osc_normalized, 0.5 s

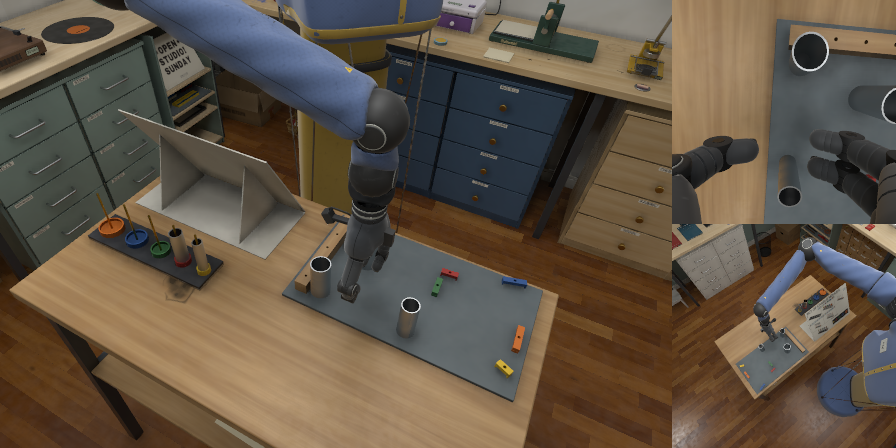R 776 -242 141, -1 1 -100, -73 69 1, 49, tips 0 -37 160, 15 35 161, -15 35 160. Base. Camera 1317 -474 853, -68 22 -70, 28 96 3

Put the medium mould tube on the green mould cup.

[0.328, 0.451, -0.066, -0.005, -0.014, 0.000, 0.35, 0.000, 0.000, 0.000, 0.000, 0.000, 0.000, 0.000, 0.000, 0.000, 0.000, 0.000, 0.000]
